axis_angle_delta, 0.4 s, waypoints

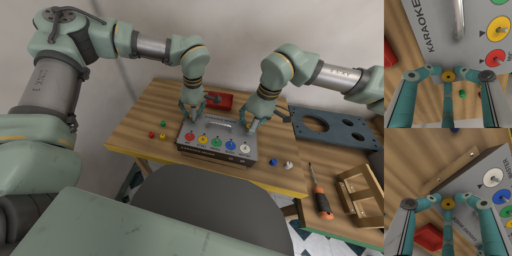R 474 -109 75, 0 0 -100, -40 92 0, 31, tips 0 -24 146, 20 12 146, -21 12 147. L 474 115 73, 0 0 -100, -95 -32 0, 31, tips 0 24 147, 20 -11 146, -21 -12 146. Base. Camera 99 19 487, 59 16 -79, 25 -97 0

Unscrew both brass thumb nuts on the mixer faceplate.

right position: 0.0 0.0 0.0; rotation: 0.00 0.00 -1.00 54.0; gripper: 2.3; thumb: 0.0 0.4 0.0; index: -0.4 -0.2 0.0; middle: 0.4 -0.3 0.0
left position: 0.0 0.0 0.0; rotation: 0.01 0.00 -1.00 39.9; gripper: 2.4; thumb: 0.0 -0.5 0.0; index: -0.3 0.1 0.0; middle: 0.4 0.2 0.0
base: 0.0 0.0 0.0
